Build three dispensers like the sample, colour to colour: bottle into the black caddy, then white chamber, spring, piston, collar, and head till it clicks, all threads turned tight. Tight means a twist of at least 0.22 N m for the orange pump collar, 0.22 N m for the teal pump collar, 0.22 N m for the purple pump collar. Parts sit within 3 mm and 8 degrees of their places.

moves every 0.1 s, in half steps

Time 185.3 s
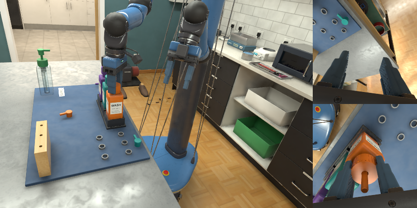C529 R470590431500600500471500404039e483523510 L522570409484591461592500461056e556563492

R500500500500524500500
R500500500500524500500
R500500500500524500500
R500500500500520500500
R500500500500516500500
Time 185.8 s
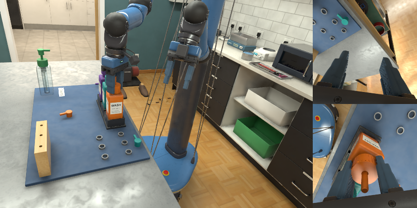C529 R470590431500600500454500411039e483523510 L522570409484591461592500461056e556563492

R500500500500496500500
hold
hold
hold
hold
R500500500500514500500
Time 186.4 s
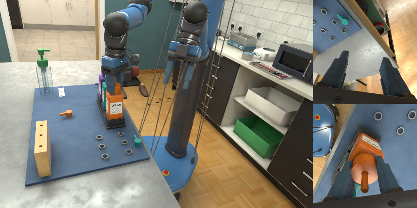C529 R470590431500600500455500411039e483523510 L521570409484591461592500461056e556563492

R500500500500526500500
R500500500500520500500
hold
hold
R500500500500508500519
hold
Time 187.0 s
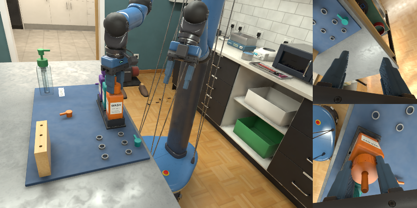C529 R470590431500600500447500415039e483523510 L522570409484591461592500461056e556563492

hold
hold
hold
hold
hold
hold
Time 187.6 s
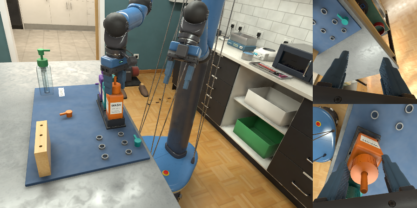C529 R470591431500600500445500417058e483523510 L521570409484591461592500461056e556563492

R500480500499482501500
R500460500500458503500
R503450503500426506500
R504446507498400510500
R504450513500386511500
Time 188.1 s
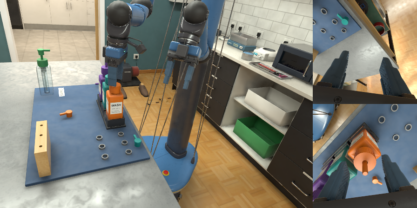C529 R470580432496600498494498400058e485527512 L521570409484591461592500461056e556563492

R502458517501384513500
R501468524504384513500
R497474531507384513500
R492482538507386513500
R489488544507388513500
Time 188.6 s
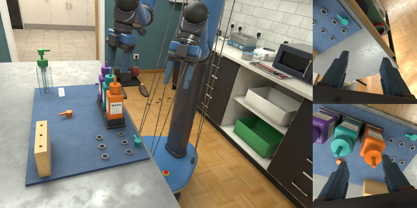C529 R470572439489599492586506449058e487536520 L522570409484591461592500461056e556563492

R485492548508390514500
R482496551508390514500
R482502553511390514500
R480504555511392514500
R479506553511392514500
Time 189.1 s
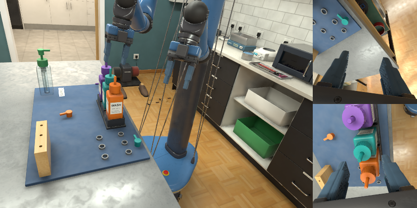C529 R465571453487598487586518548058e487546532 L522570409484591461592500461056e556563492

R479510548511390514500
R478514543511390514500
R478514538512390513500
R478516529514390512500
R481518521513390510500
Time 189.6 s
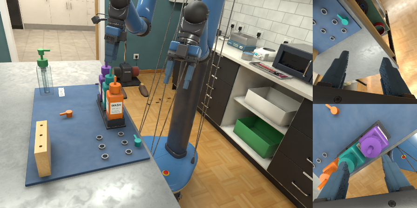C529 R460574464489598484510517598058e485552542 L521570409484591461592500461056e556563492

R483520514511390509500
R483520508511392509500
R487516504510410507500
R491508503506434506500
R496504501503464503500
